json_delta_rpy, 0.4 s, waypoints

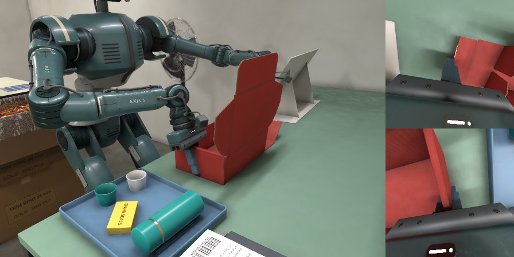R 521 -121 23, 33 0 -95, -2 -100 0, 9. L 547 294 64, 17 -5 -98, -3 -100 4, 0. Base. Camera 933 -671 401, -57 74 -35, 80 60 -3

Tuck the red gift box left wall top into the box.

{"right": {"position": {"x": 0.8, "y": -0.4, "z": -8.0}, "rotation": {"roll": 0.5, "pitch": -1.6, "yaw": -0.2}, "grip": 0.00}, "left": {"position": {"x": -1.6, "y": -47.1, "z": 7.8}, "rotation": {"roll": -0.5, "pitch": 0.3, "yaw": -0.2}, "grip": 0.24}, "base": {"forward": 0.0, "left": -0.1, "turn_left": 0.0}}
